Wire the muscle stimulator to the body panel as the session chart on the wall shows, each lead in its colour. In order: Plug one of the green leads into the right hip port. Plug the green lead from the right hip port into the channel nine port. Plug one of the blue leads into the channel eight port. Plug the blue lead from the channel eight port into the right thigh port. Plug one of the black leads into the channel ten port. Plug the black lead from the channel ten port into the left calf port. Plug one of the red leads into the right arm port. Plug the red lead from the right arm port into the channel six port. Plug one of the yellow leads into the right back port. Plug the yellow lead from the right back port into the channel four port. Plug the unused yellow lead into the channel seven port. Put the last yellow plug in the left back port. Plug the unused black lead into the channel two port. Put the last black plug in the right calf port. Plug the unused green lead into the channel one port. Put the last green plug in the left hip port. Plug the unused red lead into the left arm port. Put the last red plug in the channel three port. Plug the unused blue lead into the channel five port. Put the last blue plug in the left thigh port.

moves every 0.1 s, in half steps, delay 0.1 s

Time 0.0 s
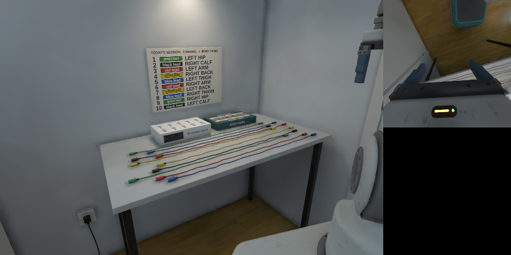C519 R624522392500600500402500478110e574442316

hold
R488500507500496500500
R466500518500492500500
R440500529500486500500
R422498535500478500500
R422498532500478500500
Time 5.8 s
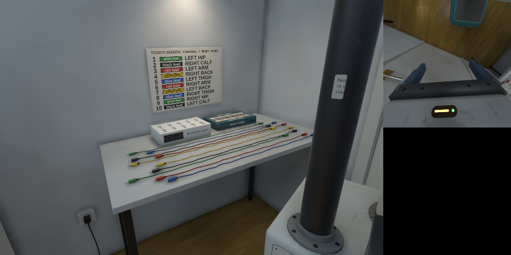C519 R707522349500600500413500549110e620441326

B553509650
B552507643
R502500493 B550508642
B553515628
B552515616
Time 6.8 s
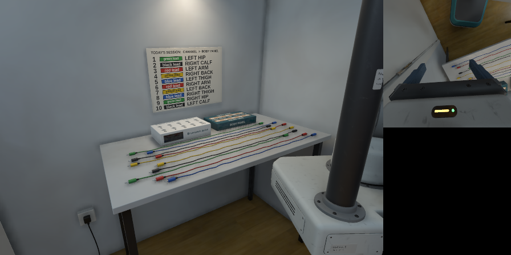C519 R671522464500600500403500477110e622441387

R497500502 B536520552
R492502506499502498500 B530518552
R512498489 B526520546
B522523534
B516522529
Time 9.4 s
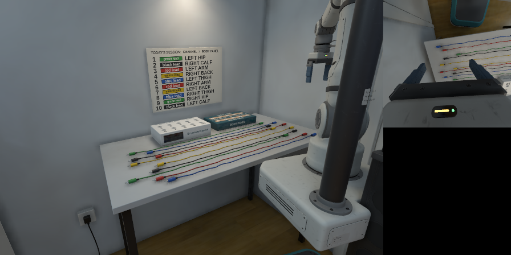C519 R645536495500600500409500459110e614455410

R500542500e500544500
R500542500e500544500
R500542500e500544500
R500544500500498500500e500544500
R500542500e500544500
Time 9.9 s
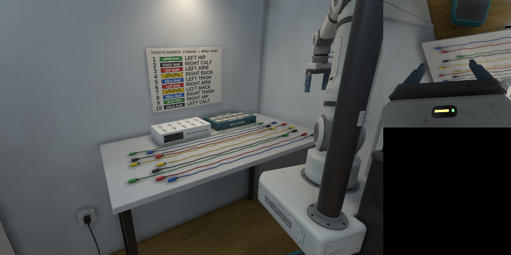C519 R645547495500600500409500459110e614466410

R500544500e500544500
R500542500e500544500
R500542500e500544500
R500542500e500544500
R500542500e500544500
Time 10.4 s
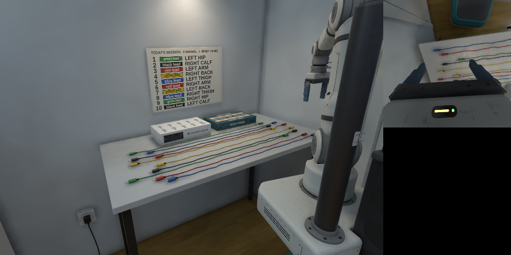C519 R645558495500600500409500458110e614477410

R500544500e500544500
R500542500e500544500
R500542500e500544500
R500542500e500544500
R500540500e499544498
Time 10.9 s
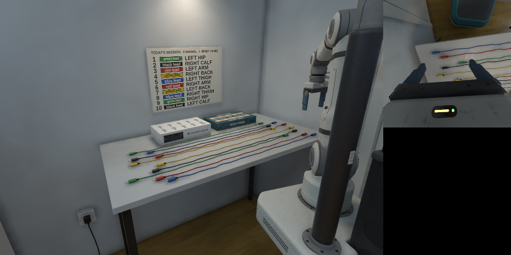C519 R645569495500600500409500458110e614488410

R500532500e499544496
R500520500e498530497
hold
hold
R497502502500500500460
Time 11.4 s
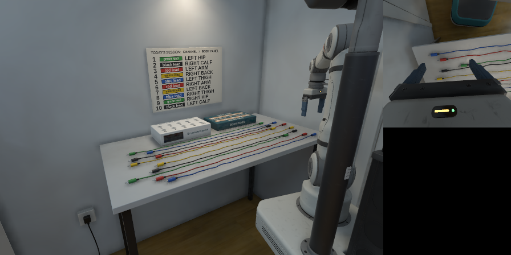C519 R645575495500600500409500458110e613494410

R485504516499496498460
R470504534498490494460
R461506546498480487460
R459506545497470482460
R459508539497466482460
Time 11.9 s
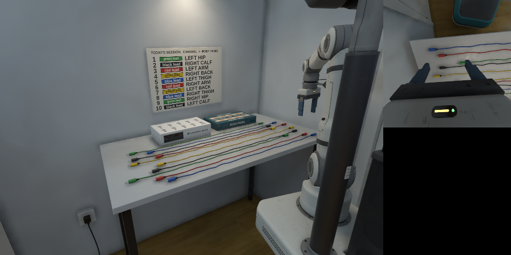C519 R639576501507600499414505450080e613495415

R464508536497464482460
R468510534496464481466
R466512532497464480500
R465512533497466480500
R465512530496466481500
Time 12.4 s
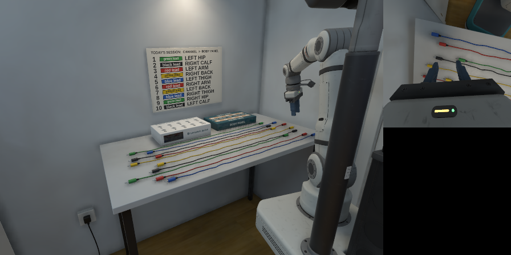C519 R630578510523597501435516425035e609496421

R466512532496464481500
R466512532496464481500
R466512532496466481500
R466514532496466481500
R465514530499464481500
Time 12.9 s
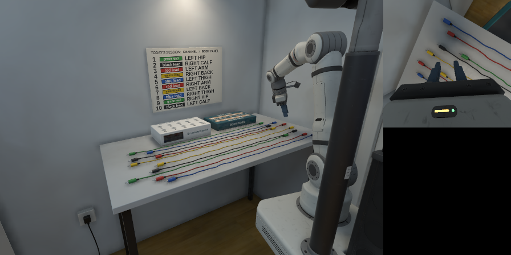C519 R621581518539592506464521409033e605498427

R465512530499464481500
R465512530496464481500
R465514530496466481500
R465514530496466481500
R465512530499466481500
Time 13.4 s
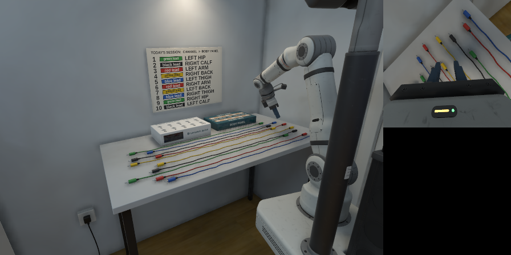C519 R612585527551584519500522402033e600500431

R466514532496464481500
R466512532496464481500
R466512532496464481500
R466514532497464480500
R468516534497464480500
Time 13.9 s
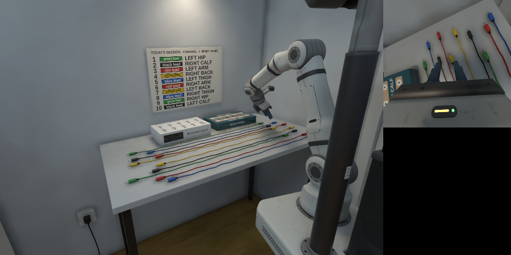C519 R604588534556576531530516406033e595503436

R470516534496466481500
R472516536497466482500
R476518538497464482500
R481524546497466482500
R487528554497468482500
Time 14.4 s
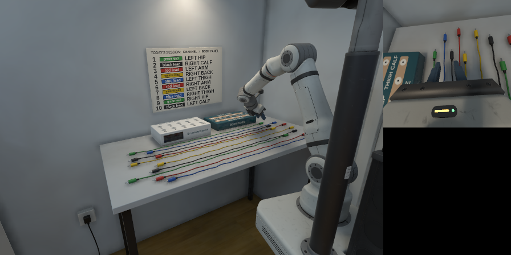C519 R596593544556567548561505421033e591506441

R499528550499478488500
R510522537500488493500
R514512522
R508506511
R502502503
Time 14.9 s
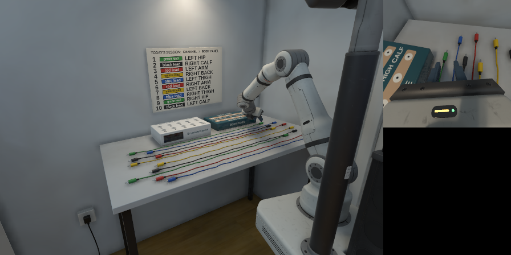C519 R597598553555564553569500428033e590510447

hold
hold
R512510513500498500500
R524520530500496500500
R533528538
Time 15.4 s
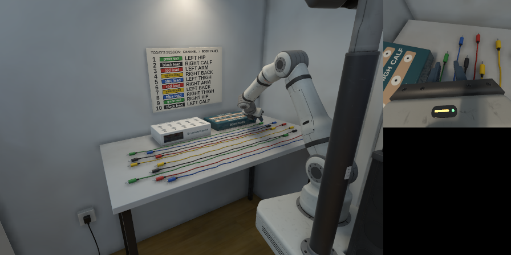C519 R599600556555564554570500429033e591511449

R530526535500498500500
R523520525
R516518518
hold
R502502503
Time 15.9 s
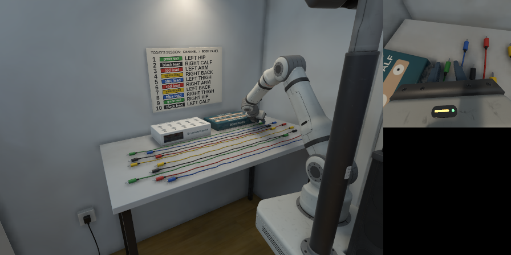C519 R605605562554564554571500429033e592515455

hold
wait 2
R502502499
R502506499
R500508500
R499508498
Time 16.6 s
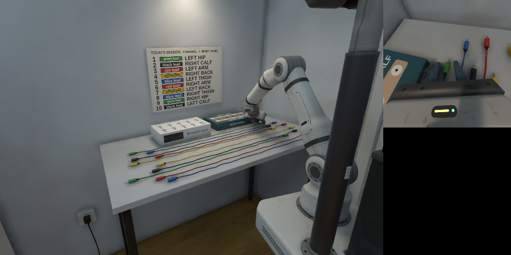C519 R605606562554564554571500429033e592515455

R499508498
R500508500
R500500500 B500500500
hold
hold
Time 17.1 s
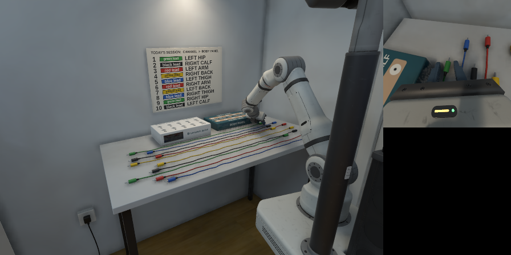C519 R605606562554564554571500429032e592516455

hold
hold
hold
R500500500500498500468
hold
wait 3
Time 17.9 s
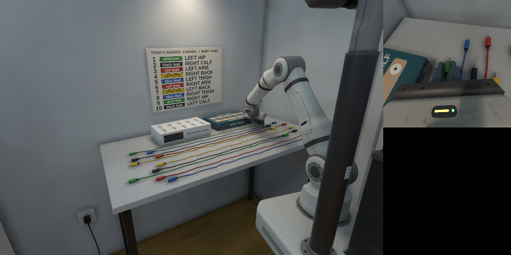C519 R605606562554564555571500430013e592515455

hold
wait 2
R497480485500504503500
R492460471500506507500
R482446461503514518500
R473452460504520526500
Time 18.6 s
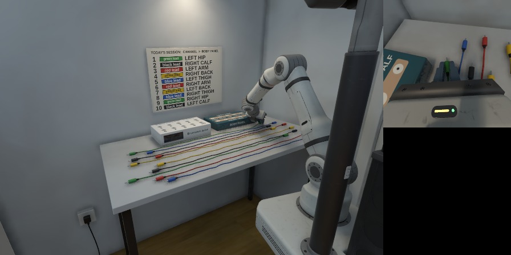C519 R603600557552567553568505427013e593511450

R470458465504524529500
R470464470505526531500
R473472473505526531500
R471474474505526531500
R468474474504524532500
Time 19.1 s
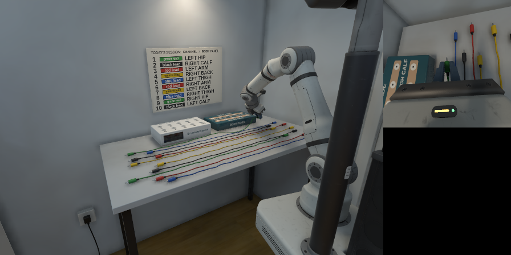C519 R596592550545576546550522416013e594506442

R468474474504524532500
R468476474505524531500
R468478474505526531500
R468480474505526531500
R468478474504524532500
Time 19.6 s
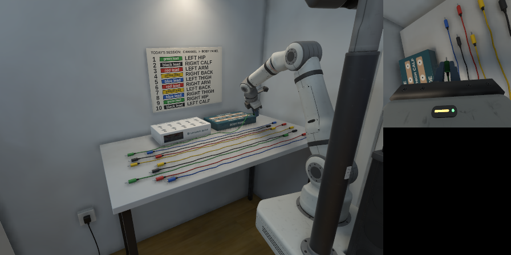C519 R588586543533585541522536409013e595502435

R468478474504524532500
R470478475505526531500
R470480475504526529500
R468480476504524529500
R466480480505524531500
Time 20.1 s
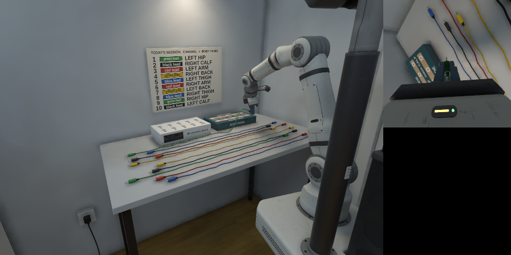C519 R580580536516590539489541410013e597499428

R464478484505524531500
R463480490504524532500
R462480498504526532500
R463482510505526531500
R464484519505524531500
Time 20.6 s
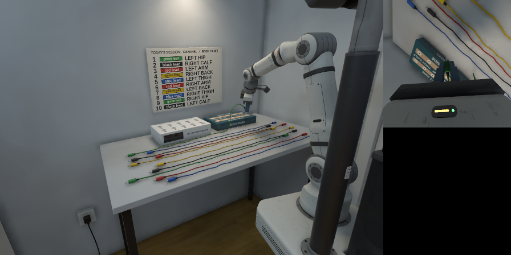C519 R571576534502591541461538416013e598498425

R470488527505524531500
R476488535505524531500
R479492540505526531500
R483494545506526532500
R487496544506524532500
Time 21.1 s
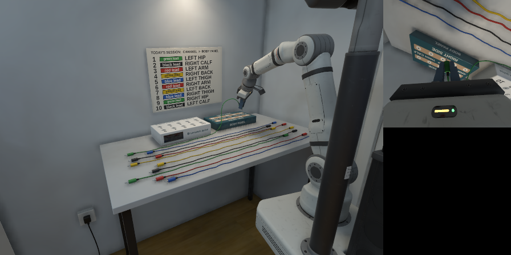C519 R564573543486587547433526431013e597500429

R490496544507524530500
R490496544507524530500
R489500545505526531500
R488504551505526531500
R487514557504524529500
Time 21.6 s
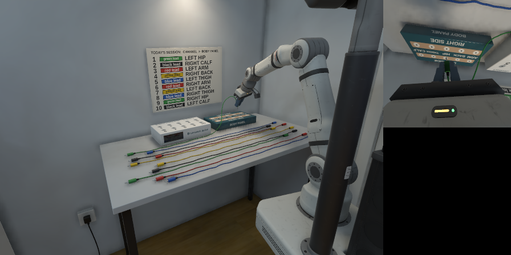C519 R562573553475581554416510446013e598502435

R486538552504516522500
R489560540504510512500
R492560523504504505500
R496546508
R500526500
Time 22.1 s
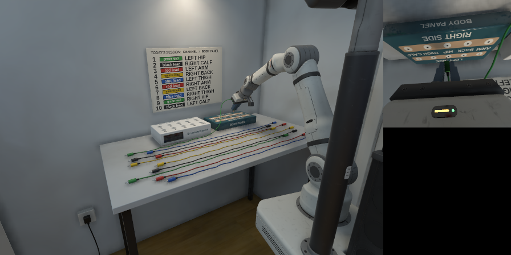C519 R559584564471575559410500456012e596507444

R502512499
R500504500
hold
hold
hold
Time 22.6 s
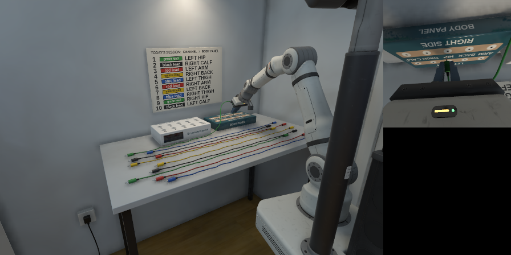C519 R559586564471575559410500456012e596507445

hold
hold
hold
hold
R500508493
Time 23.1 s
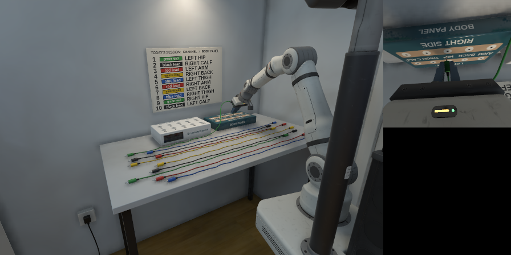C519 R559586564471575559410500456012e596507445

R498516487
R497518490
R499514496
R500512500
R500510500
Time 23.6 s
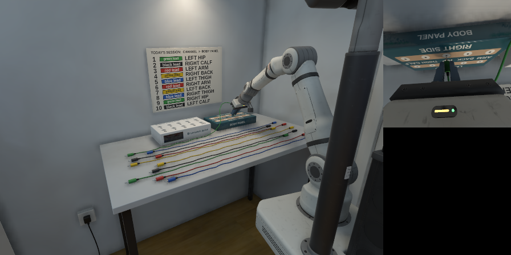C519 R558590562471575559410500456012e596507445

R500510500
R500508500
R502508499
hold
R502504499
